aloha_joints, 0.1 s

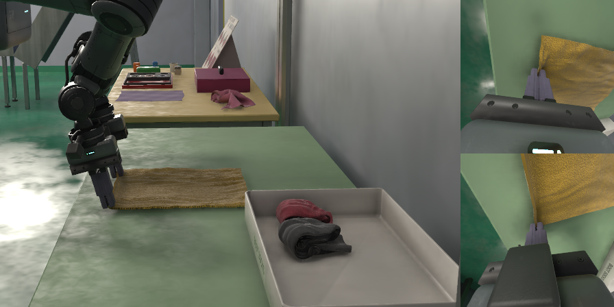R joints 84 29 -129 134 -64 -45 100, 274 -158 823, 25 1 -97, 97 1 25, 2. L joints 93 -1 -132 127 -61 -34 124, 272 64 823, 25 0 -97, 97 1 25, 4. Torso joints 430. Base. Camera 438 -1554 1260, 6 97 -24, 100 -6 0
[1.618, -0.012, -2.305, 2.218, -1.070, -0.588, 2.169, 0.04, 1.474, 0.502, -2.244, 2.347, -1.117, -0.794, 1.746, 0.03, 0.430, 0.000, 0.000, 0.000]

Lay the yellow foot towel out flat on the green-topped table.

[1.628, -0.006, -2.299, 2.223, -1.069, -0.571, 2.164, 0.42, 1.484, 0.506, -2.238, 2.353, -1.123, -0.779, 1.750, 0.43, 0.427, 0.000, 0.000, 0.000]
